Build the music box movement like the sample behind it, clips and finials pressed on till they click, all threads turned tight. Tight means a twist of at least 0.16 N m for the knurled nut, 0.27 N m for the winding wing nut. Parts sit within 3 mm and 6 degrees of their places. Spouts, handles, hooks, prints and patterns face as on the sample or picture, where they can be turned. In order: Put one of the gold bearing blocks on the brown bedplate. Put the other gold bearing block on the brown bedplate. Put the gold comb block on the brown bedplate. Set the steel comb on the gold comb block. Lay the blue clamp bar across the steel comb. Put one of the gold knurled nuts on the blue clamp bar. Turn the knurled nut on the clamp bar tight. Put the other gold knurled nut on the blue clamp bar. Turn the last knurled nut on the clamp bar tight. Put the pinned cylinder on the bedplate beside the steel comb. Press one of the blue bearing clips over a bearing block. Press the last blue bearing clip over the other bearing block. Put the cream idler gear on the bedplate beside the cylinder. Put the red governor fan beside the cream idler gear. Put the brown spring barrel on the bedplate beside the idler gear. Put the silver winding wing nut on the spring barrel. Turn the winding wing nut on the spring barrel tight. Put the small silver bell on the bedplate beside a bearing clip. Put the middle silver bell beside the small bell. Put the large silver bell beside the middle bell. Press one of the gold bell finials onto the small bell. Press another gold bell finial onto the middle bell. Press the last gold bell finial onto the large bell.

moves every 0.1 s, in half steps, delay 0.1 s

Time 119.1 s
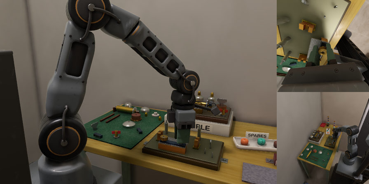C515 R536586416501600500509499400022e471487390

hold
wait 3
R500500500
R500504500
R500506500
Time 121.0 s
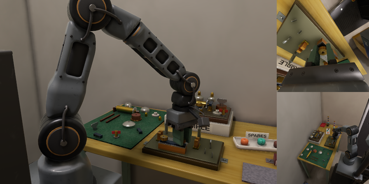C515 R535587415501600500408500461022e471488391

R503506501502612499500
R503506501500612500500
R503506501499614498500
R503506501501612497500
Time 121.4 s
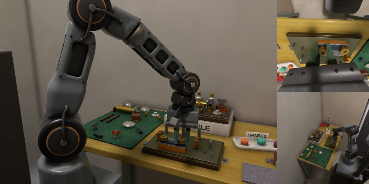C515 R535587415500600500409500541022e471488391

R503506501500612500500
R504506500500614500500
R504506500499612498500
R504506500499606498500
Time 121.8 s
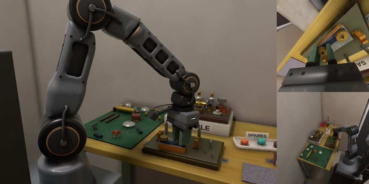C515 R535587416500600500469500595022e471488391

R504506500499582498500
R504506500499554498500
R504506500499542498500
R504506500499538498500
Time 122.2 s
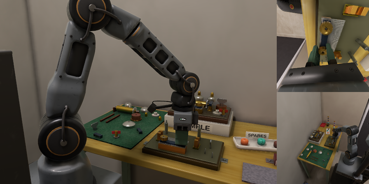C515 R535587416501600500522500597022e471488391

R504506500499538498500
R504506500499542498500
R504506500499568498500
R504506500500596500500
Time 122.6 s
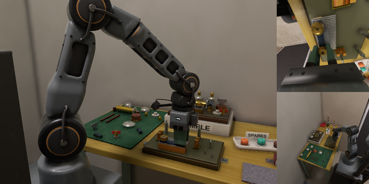C515 R535587416501600500551500586022e471488391

R503506498500610500500
R503506498499612498500
R503506498499612498500
R503506498500614500500
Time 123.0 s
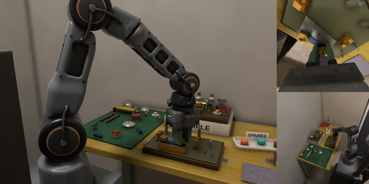C515 R535587416501600500597499523022e471488391

R503506498500612500500
R503506498500612500510
R502506496500612500500
R501506497500604500500
